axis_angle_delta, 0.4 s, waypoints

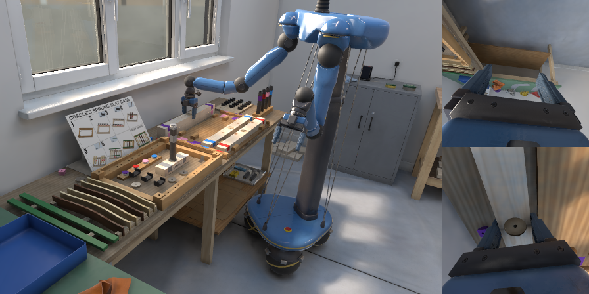R 598 -427 54, 0 0 -100, -72 70 0, 61. L 387 474 241, 44 38 -81, -64 76 0, 94. Base. Camera 1054 1607 790, -29 -86 -41, -95 29 7

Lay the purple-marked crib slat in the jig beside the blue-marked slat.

right position: 0.1 -0.1 0.1; rotation: 0.95 0.30 0.11 0.1; gripper: 4.8
left position: 0.0 0.0 0.0
base: 0.0 0.0 0.0
